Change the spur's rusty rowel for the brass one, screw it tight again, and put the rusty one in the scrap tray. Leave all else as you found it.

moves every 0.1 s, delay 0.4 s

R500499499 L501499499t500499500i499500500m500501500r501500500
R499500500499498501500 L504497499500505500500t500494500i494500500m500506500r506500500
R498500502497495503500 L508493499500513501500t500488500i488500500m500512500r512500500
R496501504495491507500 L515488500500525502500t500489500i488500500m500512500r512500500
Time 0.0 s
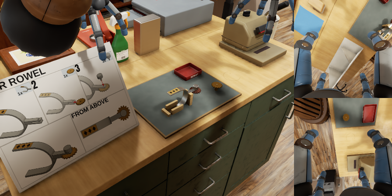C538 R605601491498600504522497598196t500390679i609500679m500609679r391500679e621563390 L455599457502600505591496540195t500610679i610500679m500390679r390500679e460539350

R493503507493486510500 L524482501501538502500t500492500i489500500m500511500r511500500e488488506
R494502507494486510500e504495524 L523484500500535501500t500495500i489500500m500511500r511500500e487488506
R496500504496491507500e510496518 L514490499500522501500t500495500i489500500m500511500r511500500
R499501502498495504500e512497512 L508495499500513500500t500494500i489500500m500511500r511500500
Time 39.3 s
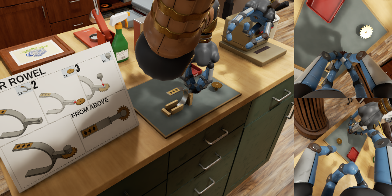C538 R591623501444570455437500578066t500458679i609500679m500543679r526500613e636561429 L545648462500600499581500559015t500517678i517500679m500482678r482500678e507562366

Lt500493496i488499494m499511494r511500494
L500498498501503500500t500498499i497500498m500503498r503500498
L499498498500508500500t500501500i501500500m500499500r499500500e495496505
L499499498500515500500t500501500i501500500m500499500r499500500
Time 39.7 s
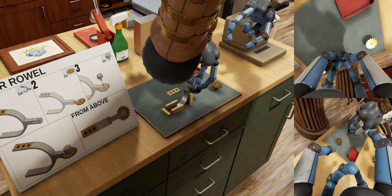C538 R591623501444570455437500578066t500458679i609500679m500543679r526500613e636561429 L545648462500600499557501582015t500517678i517500679m500482678r482500678e509563365

L500499499500530500500t500502500i502500500m500498500r498500500
L500499499500544500500i502500500m500498500r498500500
L499499499500549500500t500502500i502500500m500497500e488493510
L499499498500549499500i503500500m500498500
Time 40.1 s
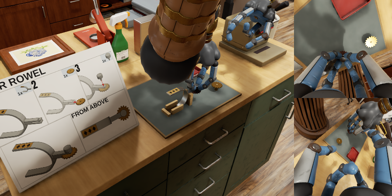C538 R591623501444570455437500578066t500458679i609500679m500543679r526500613e636561429 L545648462499600500564500576018t500519679i518500679m500481678r481501679e508563365

L499499498500550499500t500502500m500499500r499499500
L499498499500550500500e488490512
L499498499499549500500r499500500
L499499498499550500500t500501500r499500500
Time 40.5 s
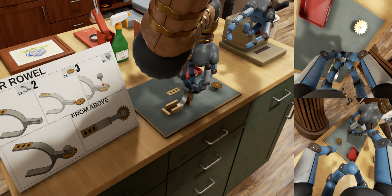C538 R591623501444570455437500578066t500458679i609500679m500543679r526500613e636561429 L545648462499600500598501521023t500521679i521500679m500478678r479501679e505561367

L500500498500551499500e487489512
L500499499500551499500
L498498498499537500500
L499499498499516500500
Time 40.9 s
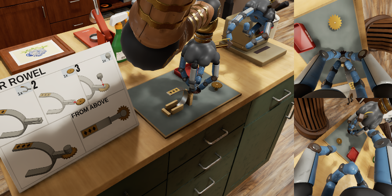C538 R591623501444570455437500578066t500458679i609500679m500543679r526500613e636561429 L545648462499600500584501446025t500522679i523500679m500477678r478500679e499558370

L500499499
hold
hold
hold
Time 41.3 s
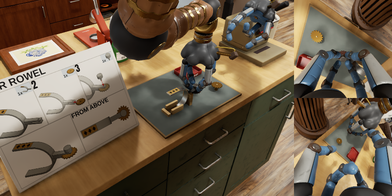C538 R591623501444570455437500578066t500458679i609500679m500543679r526500613e636561429 L545648462499600500536500407026t500523679i523500679m500477678r477500679e494555373

Lt500497500i496500500m500503500r503500500
Lt500495500i495500500m500504500r505500500
Lt500495500i494500500m500504500r505500500
L500499498501499500500t500499500i494500500m500505500r505500500
L500499498501498500500t500501499i499500499m500505500r501500499
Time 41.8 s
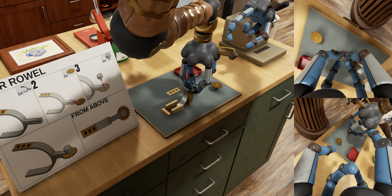C538 R591623501444570455437500578066t500458679i609500679m500543679r526500613e636561429 L545648462499600499536500407025t500523679i523500679m500478678r477500679e494554374

L499499498500497500500t500497499i496500498m500502499r504500498
L499500498500492500500t500492497i490500495m500507496r510500495
L500500498500485500500t500489495i484500491m500512492r515500492
L500499498500472500500t500489494i483500490m499514491r516501491e506503500
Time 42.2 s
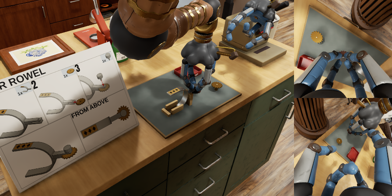C538 R591623501444570455437500578066t500458679i609500679m500543679r526500613e636561429 L545647462500600500536500407018t500519679i518500680m500481679r481500680e494554373

L500499498500461500500i484500491
L500499499500457500500
L500499498501456500500
L500499498501456500500e510504496
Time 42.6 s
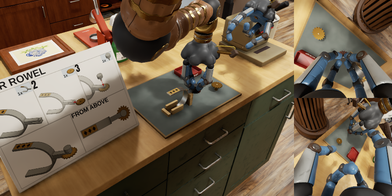C538 R591623501444570455437500578066t500458679i609500679m500543679r526500613e636561429 L545648462500600500553500416015t500518679i517500679m500482678r482499679e495555372

L499499498501455500500
L499499498500455501500
L500499498500456501500
L500499499501456500500e509502499
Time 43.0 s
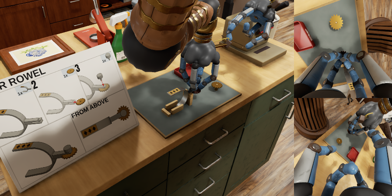C538 R591623501444570455437500578066t500458679i609500679m500543679r526500613e636561429 L545648462500600500594500467015t500517678i517500679m500482678r482499679e500559369

L500498499501459500500
L500497498500475501500
L500497498
L499495499
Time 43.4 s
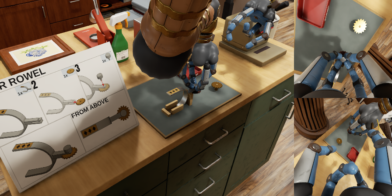C538 R591623501444570455437500578066t500458679i609500679m500543679r526500613e636561429 L545648462500600500594500535015t500517678i517499679m500482678r482500679e505561367

L499495498
hold
L500498498
hold
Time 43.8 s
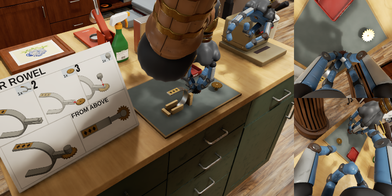C538 R591623501444570455437500578066t500458679i609500679m500543679r526500613e636561429 L545647462499600499579501562015t500517678i517499679m500483678r482500679e507562366

hold
hold
R495501494 L499491499
R488504489 L499483497501501499500
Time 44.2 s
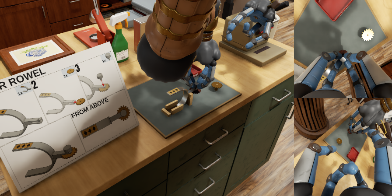C538 R591623501444570455437500578066t500458679i609500679m500543679r526500613e636561429 L545646462499600500579501562015t500517678i517499679m500483678r482500679e507562365

R480507481500499500500 L499479490504504495500
R474510475 L498480482508507491500
R471511474 L497486476511510489500
R472510475500499500500 L497493472513513488500
R475510476 L498497472514513487500
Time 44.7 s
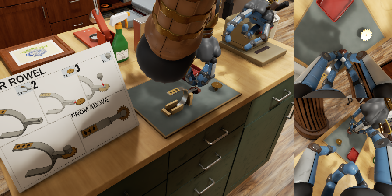C538 R589625499444570455437500578066t500458679i609500679m500543679r526500613e635562427 L545642462500600500579500561015t500517678i517499679m500483678r482500679e506563364

R477511479 L499498475515512488500
R478510481500500501500 L499498476515511489500
R477511479500499501500 L499498475516511490500
R474513477 L498498473519512490500e539502456
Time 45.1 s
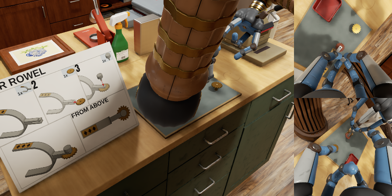C538 R577629489445570454436501577066t500458679i609500679m500543679r526500613e630567419 L544636453517597514586478547015t500517678i517499679m500483678r482500679e508572341

R471515474 L497498471520512490500e531499459
R472517475501499500500 L496499472518510491500e523497468
R476518477 L497499477516508492500
R483515484 L498500484511506494500
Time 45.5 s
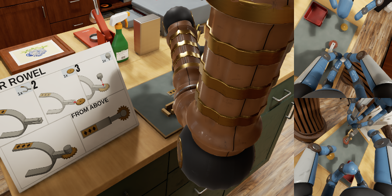C538 R567635480445569453435500576066t500458679i609500679m500543679r526500613e627569412 L544634443538587531586454523015t500517678i517499679m500483678r482500679e524577317

R490510491 L499500490507503497500
R496505496500500500500
L501499498501501499500
hold
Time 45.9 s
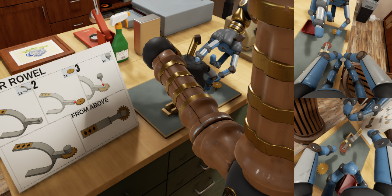C538 R555642470446569452434500575066t500458679i609500679m500543679r526500613e623572406 L543633433555569546580440495015t500517678i517499679m500483678r482500679e537576301

L500499498500500500500
hold
hold
R496504495
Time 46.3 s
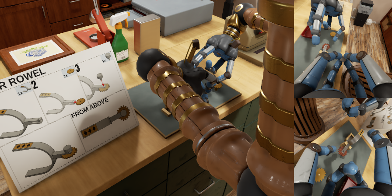C538 R552646468446569452434500575066t500458679i609500679m500543679r526500613e623572405 L543633431559564549577438488015t500517678i517499679m500483678r482500679e538575299

R492510491500501500500 Lt500491495i485502491m500513493r516502491
R489513489
R488513489
R490511491501501500500
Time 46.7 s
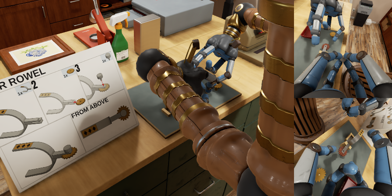C538 R552645468446569452434500575066t500458679i609500679m500543679r526500613e623572405 L543632430559564549577438488015t500517678i517499679m500483678r482500679e539575299

R494507493
R497503496
hold
hold
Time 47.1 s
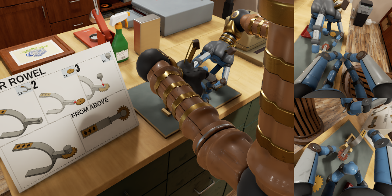C538 R547651464446569452435500576066t500458679i609500679m500543679r526500613e621573404 L543633430559564549577438488015t500518679i517500679m500483678r482500679e538575299

Rt500513500m500490500
Rt500515500m500491501
Rm500491500
Rm500491499
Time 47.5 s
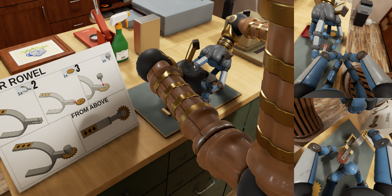C538 R546653463445569453435500576066t500458679i609500679m500543679r526500613e621573403 L543633430559564549577438488015t500518679i517500679m500483678r482500679e538575299

hold
Rm500491498
Rt500503499m500489497
Rt500504499m500487496
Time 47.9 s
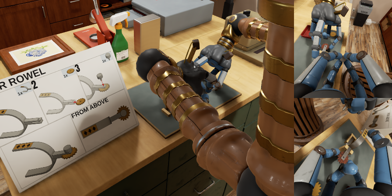C538 R546653463445570453435500576042t500472679i609500679m500533680r526500613e621573403 L543633430559564549577438488015t500518679i517500679m500483678r482500679e538575299

Rt500506498m500486495
Rt500509497m500486494
Rt500512495m500487493
hold
